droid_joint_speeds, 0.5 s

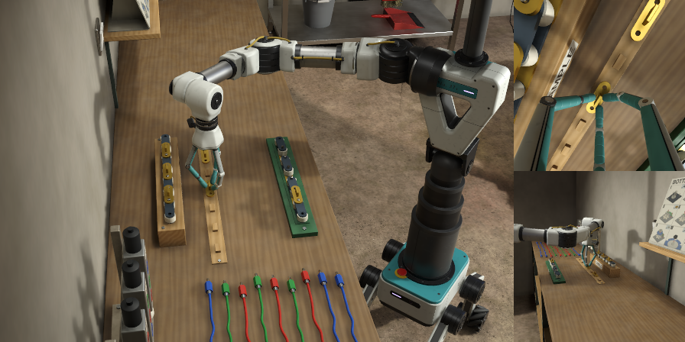R joints 85 69 -70 75 -96 98 50, 565 -493 30, 0 0 -100, -71 70 0, 15, tips 0 -15 199, 11 7 199, -13 7 199. Torso joints 274. Base. Camera 1627 475 1185, -63 -48 -61, -60 80 0

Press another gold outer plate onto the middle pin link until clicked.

[0.00, 0.00, 0.00, 0.00, 0.00, 0.00, 0.00, 0.92, 0.000, 0.012, 0.000, -0.009, -0.004, 0.000, 0.009, -0.004, 0.000, 0.000, 0.000, 0.000, 0.000]
